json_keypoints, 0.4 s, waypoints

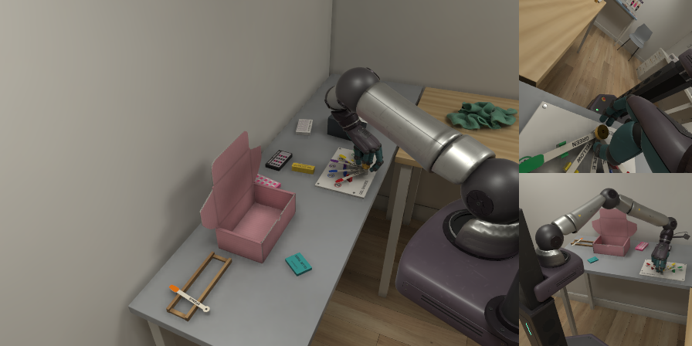R 506 -293 47, 1 1 -100, -99 -11 -1, 36, tips 15 21 125, 24 72 126, 6 72 125, -10 40 66, -21 39 59. Base. Camera -85 689 840, 60 -53 -59, -69 -72 -5
{"arm": {"points": [504.9, -293.4, 166.9, 533.6, -289.6, 47.1, 478.3, -295.6, 46.6], "thumb": [14.8, 21.2, 124.7], "index": [23.6, 71.6, 125.6], "middle": [6.4, 71.9, 125.3], "ring": [-9.7, 39.9, 65.7], "little": [-21.4, 39.2, 59.3]}, "base": [0.0, 0.0, 0.000]}

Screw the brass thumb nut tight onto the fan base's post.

{"arm": {"points": [504.2, -293.5, 168.7, 515.0, -267.6, 48.8, 492.0, -318.0, 48.6], "thumb": [15.0, 20.6, 124.7], "index": [23.6, 72.1, 125.6], "middle": [6.4, 71.7, 125.3], "ring": [-9.8, 39.9, 65.0], "little": [-20.8, 39.2, 59.7]}, "base": [-0.7, -0.2, 0.000]}
